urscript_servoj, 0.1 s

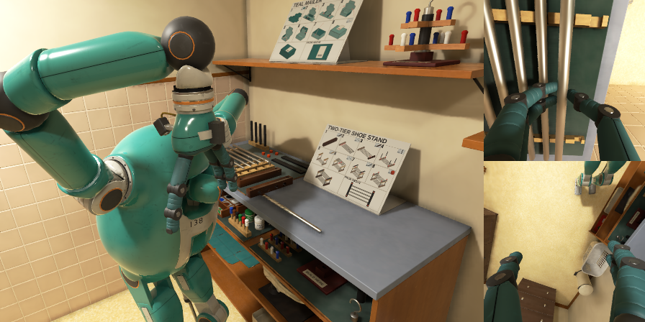R joints -9 145 40 83 -40 99 114, 399 -308 1253, 1 0 -100, -1 100 0, 126, tips 0 -75 146, 12 74 147, -12 74 147. L joints 101 121 125 71 59 63 84, -275 669 899, 1 0 -100, -47 -88 -1, 11, tips 0 11 145, 12 -17 146, -12 -17 146. Torso joints 467. Base. Camera 679 -652 1485, -48 80 -36, 87 50 -4
servoj([-0.1528, 2.5393, 0.6934, 1.4410, -0.6911, 1.7301, 1.9912]) # right
rq_move(0) # right
set_thumb([0.000, -0.075, 0.146]) # right
set_index([0.012, 0.074, 0.147]) # right
set_middle([-0.012, 0.074, 0.147]) # right
servoj([1.7688, 2.1055, 2.1850, 1.2332, 1.0257, 1.1009, 1.4723]) # left
rq_move(233) # left
set_thumb([0.000, 0.011, 0.145]) # left
set_index([0.012, -0.017, 0.146]) # left
set_middle([-0.012, -0.017, 0.146]) # left
set_torso([0.467])
set_base([0.000, 0.000, 0.0000])

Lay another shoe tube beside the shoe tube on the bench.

servoj([-0.1508, 2.5378, 0.6934, 1.4424, -0.6912, 1.7307, 1.9921]) # right
servoj([1.6801, 1.8981, 2.1577, 1.5054, 1.2113, 1.1438, 1.3363]) # left
rq_move(255) # left
set_thumb([0.000, -0.002, 0.139]) # left
set_index([0.012, -0.008, 0.143]) # left
set_middle([-0.012, -0.008, 0.143]) # left
set_base([0.000, 0.000, 0.0005])
